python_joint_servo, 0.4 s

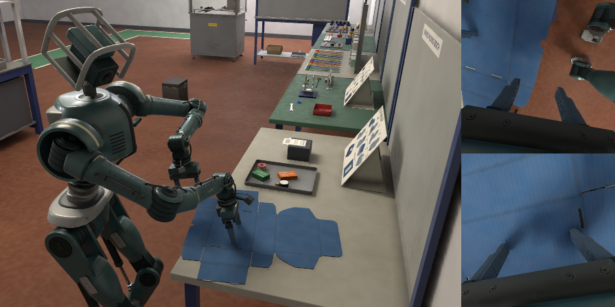R joints 68 11 -92 76 56 -73 72, 513 1 20, 25 1 -97, -1 -100 -1, 110. L joints 72 41 -96 134 58 -87 5, 319 115 97, 18 -1 -98, -98 0 -18, 64. Torso joints 429. Base. Camera 631 -1226 903, -11 90 -42, 99 12 1
right.servo_j([1.180, 0.185, -1.611, 1.335, 0.977, -1.280, 1.258])
right.gripper.move(0.110)
left.servo_j([1.262, 0.709, -1.679, 2.331, 1.007, -1.520, 0.087])
left.gripper.move(0.064)
torso.move(0.429)
base.move(0.000, 0.000, 0.000)

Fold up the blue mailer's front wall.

right.servo_j([1.158, 0.204, -1.616, 1.330, 0.960, -1.253, 1.248])
left.servo_j([1.177, 0.650, -1.781, 2.351, 0.718, -1.540, 0.207])
left.gripper.move(0.030)
